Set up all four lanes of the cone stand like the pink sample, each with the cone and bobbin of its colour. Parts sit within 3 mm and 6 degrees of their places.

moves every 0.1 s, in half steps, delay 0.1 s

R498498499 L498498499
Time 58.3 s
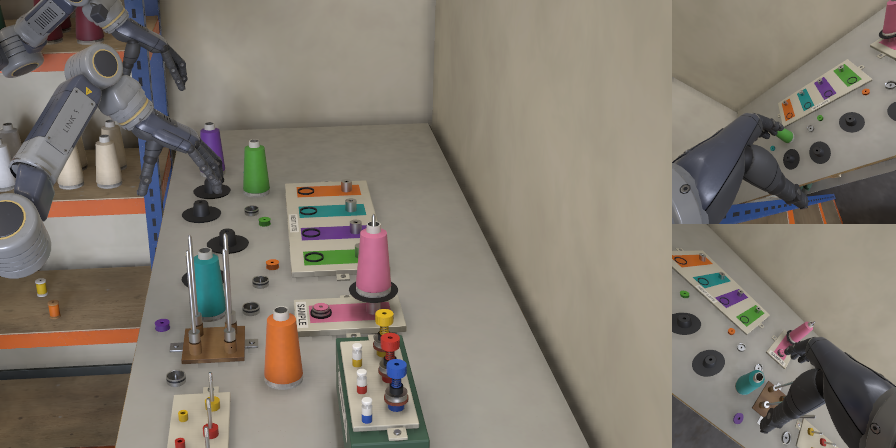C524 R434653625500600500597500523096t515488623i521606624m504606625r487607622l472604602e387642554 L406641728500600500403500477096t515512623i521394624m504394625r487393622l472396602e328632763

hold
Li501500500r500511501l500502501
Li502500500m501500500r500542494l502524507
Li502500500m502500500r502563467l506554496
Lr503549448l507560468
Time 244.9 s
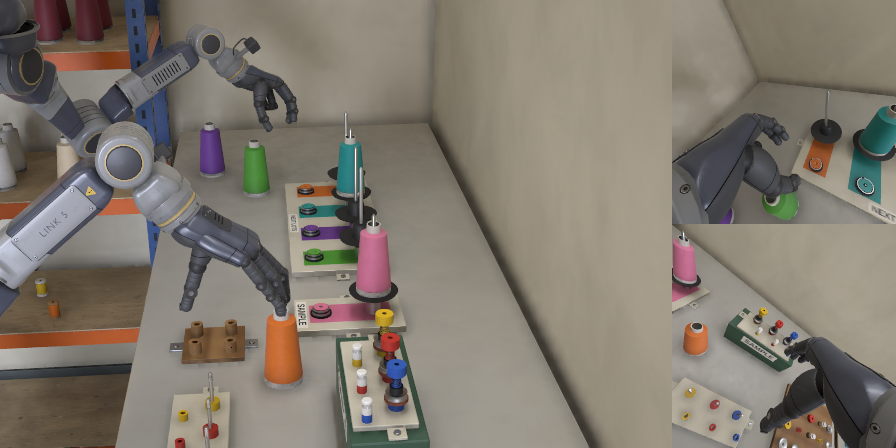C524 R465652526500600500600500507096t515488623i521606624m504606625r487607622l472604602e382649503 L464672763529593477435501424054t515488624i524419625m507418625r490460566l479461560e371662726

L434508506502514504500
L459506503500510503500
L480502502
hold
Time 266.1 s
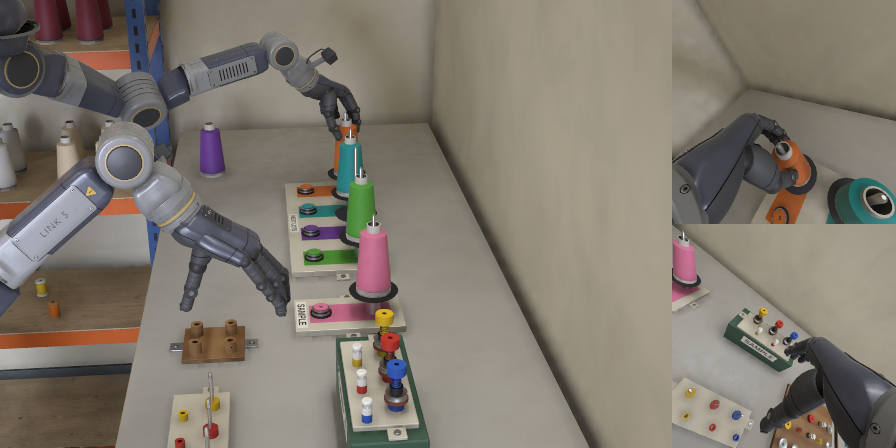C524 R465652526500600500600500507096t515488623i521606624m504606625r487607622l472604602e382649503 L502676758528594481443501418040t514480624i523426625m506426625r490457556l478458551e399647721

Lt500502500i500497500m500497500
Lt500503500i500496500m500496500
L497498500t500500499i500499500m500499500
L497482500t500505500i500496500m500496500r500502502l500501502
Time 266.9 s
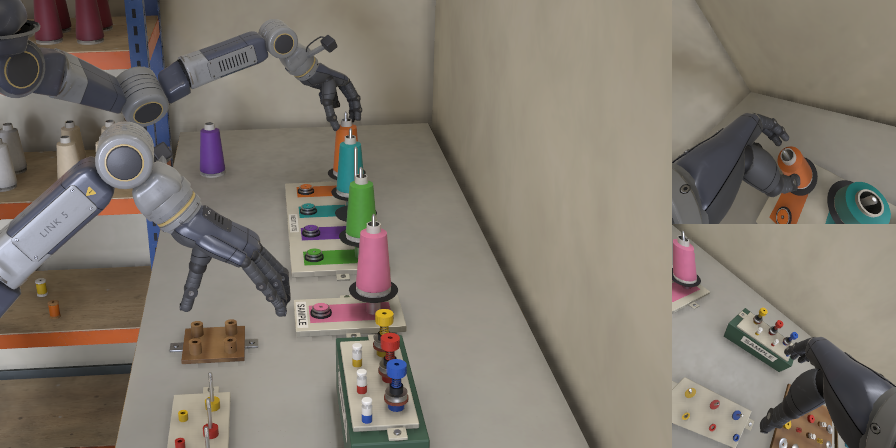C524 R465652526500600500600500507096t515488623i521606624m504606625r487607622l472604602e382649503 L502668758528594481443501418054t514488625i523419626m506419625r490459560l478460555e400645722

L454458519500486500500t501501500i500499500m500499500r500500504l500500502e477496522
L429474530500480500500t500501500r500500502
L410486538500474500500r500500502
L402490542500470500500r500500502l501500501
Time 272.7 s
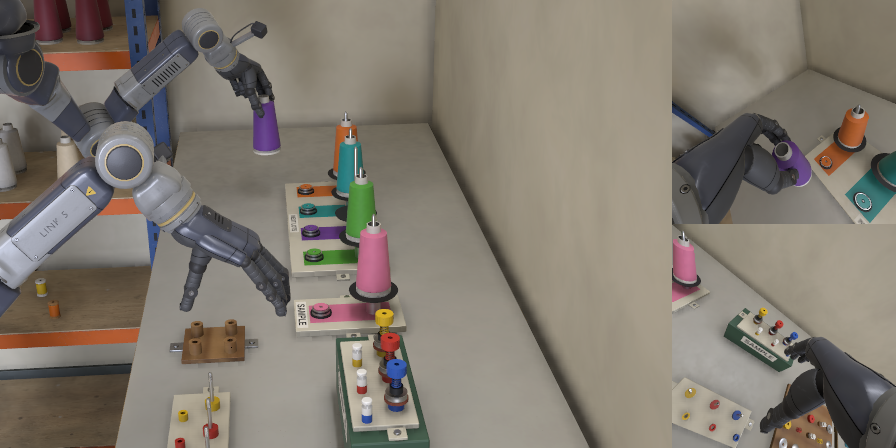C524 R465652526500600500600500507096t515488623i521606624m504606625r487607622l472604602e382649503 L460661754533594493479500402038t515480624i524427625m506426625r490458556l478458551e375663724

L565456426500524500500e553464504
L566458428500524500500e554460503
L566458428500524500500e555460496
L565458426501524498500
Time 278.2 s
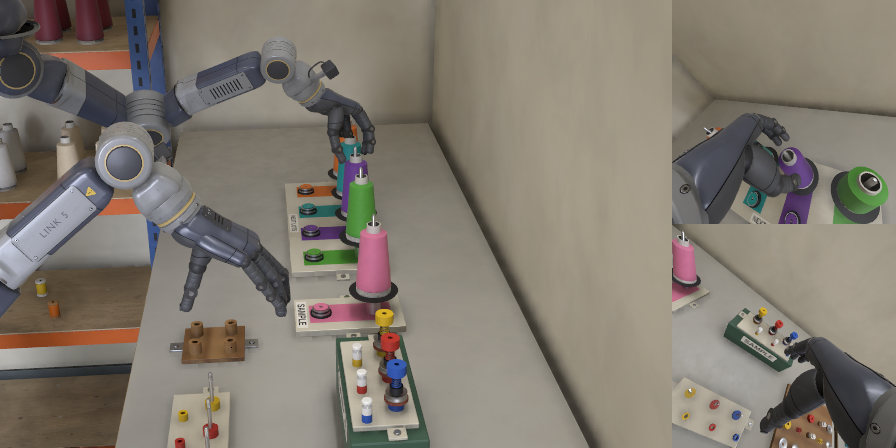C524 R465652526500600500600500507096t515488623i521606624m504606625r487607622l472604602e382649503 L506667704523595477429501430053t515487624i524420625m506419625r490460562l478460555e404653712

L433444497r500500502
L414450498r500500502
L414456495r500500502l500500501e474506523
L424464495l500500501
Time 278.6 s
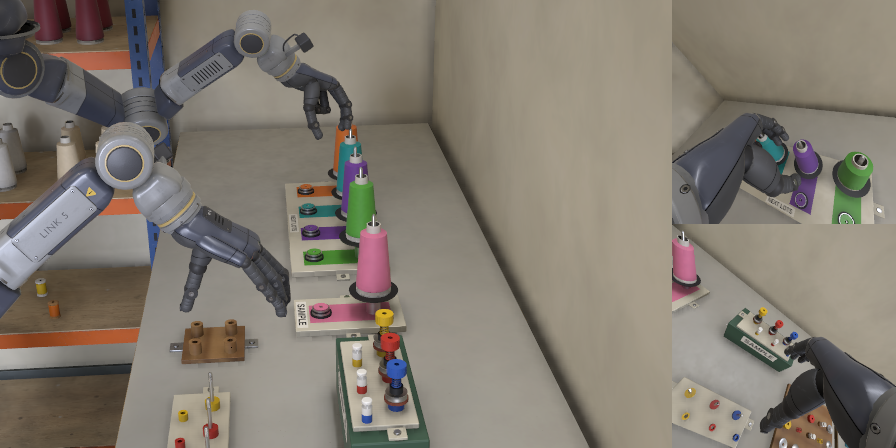C524 R465652526500600500600500507096t515488623i521606624m504606625r487607622l472604602e382649503 L493654703524594477429501430054t515488624i523419625m506419625r490460564l479461558e401654715

L451478497l500500501
L477490500
L492496501
hold
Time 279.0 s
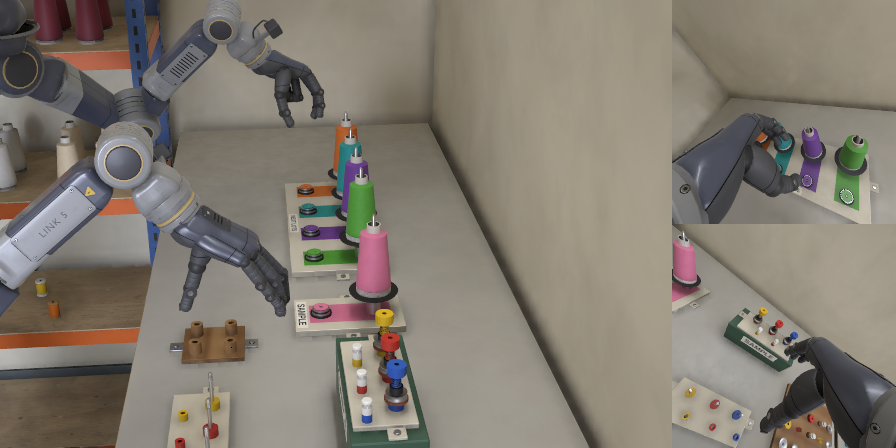C524 R465652526500600500600500507096t515488623i521606624m504606625r487607622l472604602e382649503 L481649702524594477429501430054t515488624i523419625m506419625r490460566l479461559e397654718

hold
hold
hold
hold
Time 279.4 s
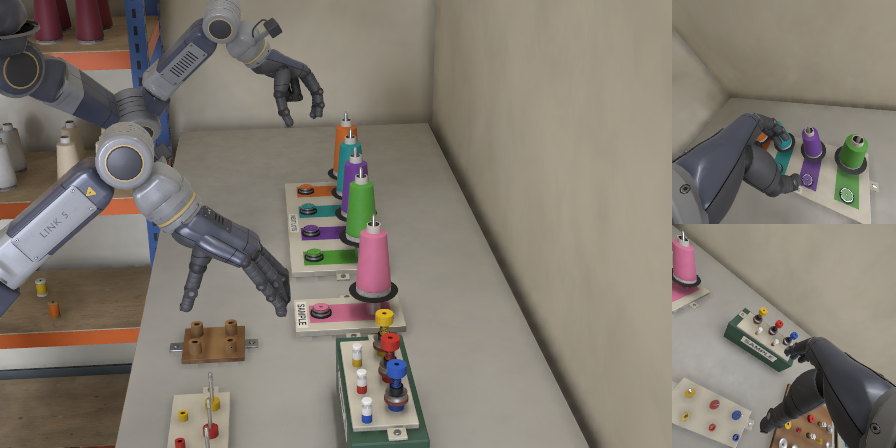C524 R465652526500600500600500507096t515488623i521606624m504606625r487607622l472604602e382649503 L481649702523595477429500430054t515488624i523419625m506419625r490460566l479461559e397654718

hold
hold
hold
hold
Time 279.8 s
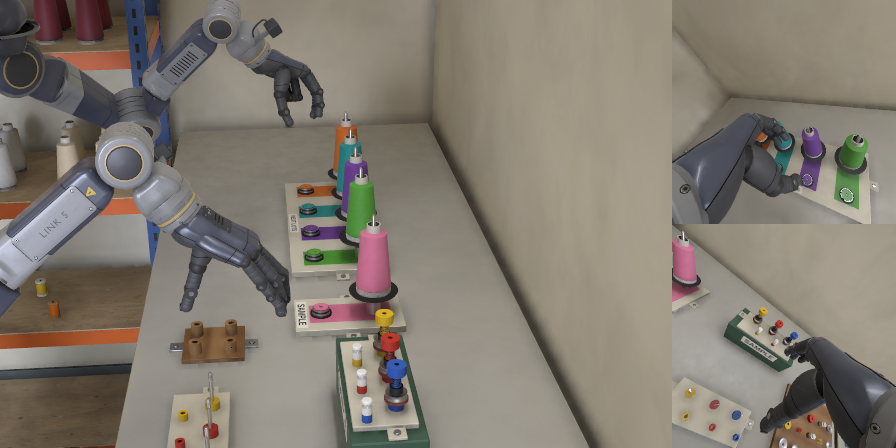C524 R465652526500600500600500507096t515488623i521606624m504606625r487607622l472604602e382649503 L481649702523595477429500430054t515488624i523419625m506419625r490460566l479461559e397654718

hold
hold
hold
hold
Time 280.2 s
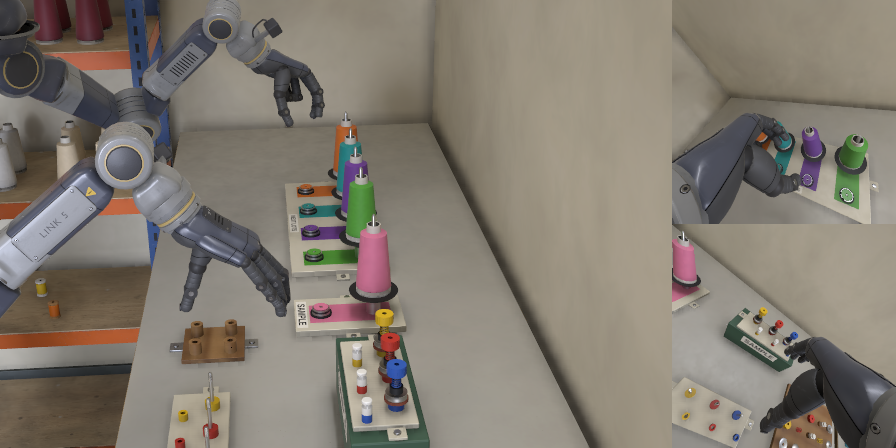C524 R465652526500600500600500507096t515488623i521606624m504606625r487607622l472604602e382649503 L481649702523595477429500430054t515488624i523419625m506419625r490460566l479461559e397654718

done
